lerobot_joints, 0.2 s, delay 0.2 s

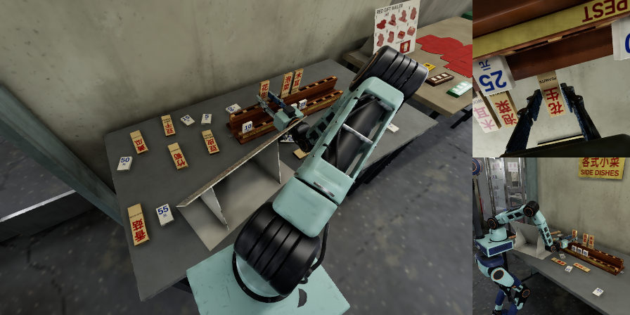R joints 70 62 17 107 115 72 4, 561 -357 926, 100 2 1, -2 100 0, 49. Torso joints 331. Base. Camera -15 99 1459, 53 -29 -80, -48 -88 0
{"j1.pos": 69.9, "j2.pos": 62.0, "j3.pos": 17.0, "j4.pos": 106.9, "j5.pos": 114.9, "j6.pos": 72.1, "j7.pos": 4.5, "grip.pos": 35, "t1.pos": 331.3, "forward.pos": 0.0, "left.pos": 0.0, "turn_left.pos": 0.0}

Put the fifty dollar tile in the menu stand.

{"j1.pos": 70.3, "j2.pos": 61.8, "j3.pos": 16.8, "j4.pos": 107.4, "j5.pos": 114.5, "j6.pos": 72.5, "j7.pos": 4.4, "grip.pos": 34, "t1.pos": 331.3, "forward.pos": 0.0, "left.pos": 0.0, "turn_left.pos": 0.0}
